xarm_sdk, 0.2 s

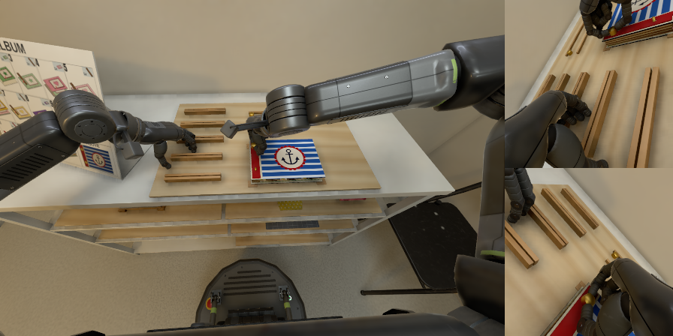R 476 -35 893, 0 1 -100, 96 28 0, 4, tips 18 33 106, 18 60 107, 6 45 63, -10 43 56, -22 42 51. L 461 187 883, 1 0 -100, -70 71 -1, 69, tips 15 -5 124, 20 -88 125, 5 -89 125, -13 -89 122, -27 -92 108. Base. Head -3 47. Camera 140 -4 1270, 57 -4 -82, -5 -100 1
right.set_servo_cartesian([476.0, -34.8, 893.4, 180.0, -0.3, 106.1])
right.set_gripper_position(39)
right.move_thumb(17.9, 33.1, 105.8)
right.move_index(18.3, 60.4, 107.1)
right.move_middle(6.5, 44.6, 62.9)
right.move_ring(-10.4, 42.5, 56.0)
right.move_little(-22.0, 41.5, 51.0)
left.set_servo_cartesian([460.5, 186.8, 882.8, -179.6, 0.2, -135.4])
left.set_gripper_position(607)
left.move_thumb(14.7, -5.0, 124.0)
left.move_index(20.5, -88.5, 125.4)
left.move_middle(4.6, -88.6, 124.8)
left.move_ring(-12.6, -89.5, 121.9)
left.move_little(-27.4, -91.6, 108.4)
base.move(0.0, 0.0, 0.0)
head.move(-3.1, 47.0)

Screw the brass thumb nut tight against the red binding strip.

right.set_servo_cartesian([475.6, -35.4, 893.5, 180.1, 0.2, 80.1])
right.set_gripper_position(0)
right.move_thumb(19.3, 43.3, 100.7)
right.move_index(19.6, 51.1, 102.4)
right.move_middle(6.5, 44.5, 62.9)
right.move_ring(-10.6, 42.8, 55.8)
right.move_little(-21.6, 41.7, 51.2)
left.set_servo_cartesian([459.6, 187.4, 878.0, -179.9, 0.0, -135.4])
left.set_gripper_position(609)
left.move_thumb(15.8, -5.7, 124.2)
left.move_index(20.6, -87.8, 125.4)
left.move_middle(4.7, -88.9, 125.0)
left.move_ring(-12.6, -88.9, 121.8)
left.move_little(-27.5, -91.9, 108.5)
